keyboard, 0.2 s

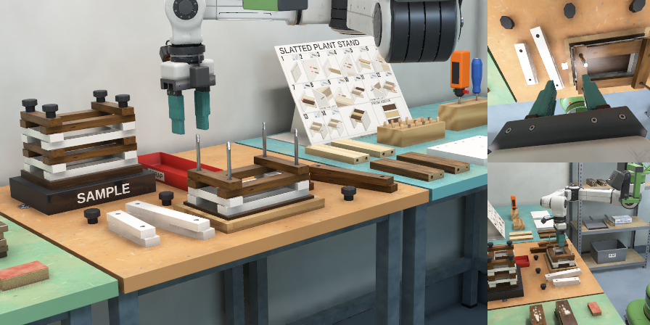R -110 290 1525, 0 100 0, 75 0 67, 48. Base. Camera 1280, -1 23 97, 100 3 0

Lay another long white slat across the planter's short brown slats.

> a34 f19 s11 q2
